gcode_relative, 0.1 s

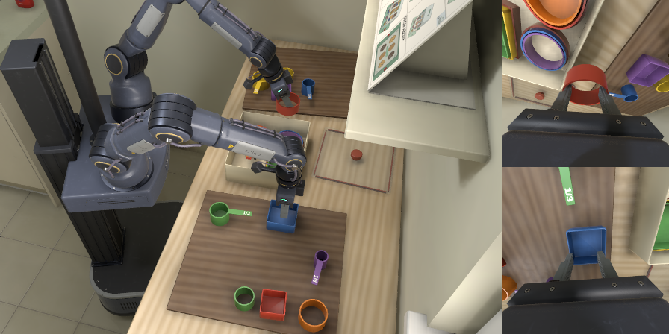R 524 -341 90, 0 0 -100, 29 96 0, 46. L 591 62 130, 42 3 -91, -6 100 1, 52. Base. Camera 350 -1082 1143, 6 65 -76, 100 -10 0

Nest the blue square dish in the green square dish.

T2 G91 G1 X-2.3 Y-22.0 Z-0.8 A-0.2 B0.1 C-1.5 S54.4
